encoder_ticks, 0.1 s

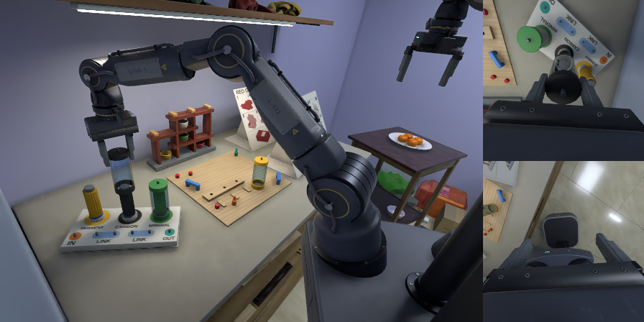R joints -40 26 -10 62 -13 102 29, 441 -64 486, 0 0 -100, 0 -100 0, 110. L joints 60 34 -34 53 18 78 141, 171 753 240, 0 -1 -100, -75 67 -1, 53. Torso joints 573. Base. Camera -374 374 603, 86 7 -50, 13 -99 8
1591,2345,1938,2754,1899,3213,2382,110,2730,2431,1656,2656,2248,2935,3653,53,573,0,0,2048

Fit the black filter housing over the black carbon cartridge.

1591,2345,1938,2754,1899,3214,2382,110,2723,2451,1644,2696,2271,2878,3728,48,573,0,0,2048
